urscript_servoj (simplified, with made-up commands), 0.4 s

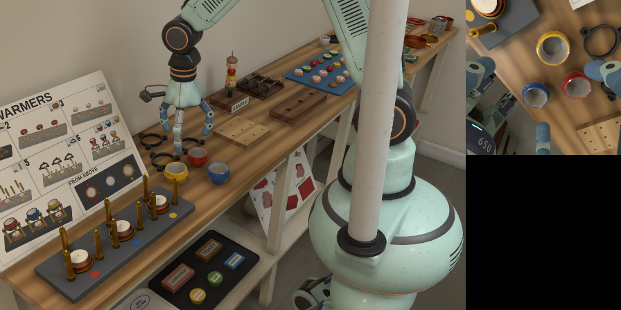R joints -19 17 114 -2 42 82, 396 141 153, -1 1 -100, 48 -88 -2, 99, tips 0 -62 147, 48 27 147, -48 27 147. Torso joints 284. Base. Camera -229 873 737, 45 -70 -55, -81 -58 6
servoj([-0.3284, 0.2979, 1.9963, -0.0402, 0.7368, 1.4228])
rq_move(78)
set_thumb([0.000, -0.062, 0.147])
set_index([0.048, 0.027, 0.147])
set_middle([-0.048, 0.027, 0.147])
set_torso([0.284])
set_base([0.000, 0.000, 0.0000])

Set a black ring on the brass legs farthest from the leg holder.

servoj([-0.2059, 0.3672, 1.9375, -0.0229, 0.7209, 0.9893])
rq_move(107)
set_thumb([0.000, -0.053, 0.147])
set_index([0.041, 0.024, 0.147])
set_middle([-0.041, 0.024, 0.147])
